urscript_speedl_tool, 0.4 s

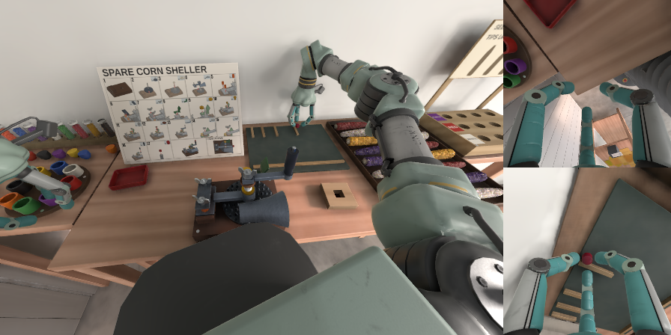R 198 394 631, 0 100 0, 2 0 -100, 28, tips 0 -22 146, 19 11 146, -19 11 147. L -386 281 163, -1 100 0, 99 1 11, 45, tips 0 30 146, 27 -15 147, -26 -16 146. Base. Head -22 47. Camera 429, 0 73 68, 100 0 0

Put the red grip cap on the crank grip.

speedl(in_tool([0.000, -0.001, 0.002, 0.00, 0.00, 0.00]), a=5) # right
rq_move(218) # right
set_thumb([0.000, 0.009, 0.000]) # right
set_index([-0.009, -0.004, -0.001]) # right
set_middle([0.011, -0.008, 0.000]) # right
speedl(in_tool([0.000, 0.000, 0.000, 0.00, 0.00, 0.00]), a=5) # left
rq_move(174) # left
set_thumb([0.000, 0.000, 0.000]) # left
set_index([0.000, 0.000, 0.000]) # left
set_middle([0.000, 0.000, 0.000]) # left
set_base([0.000, 0.000, 0.000])
set_head([0.00, 0.00])
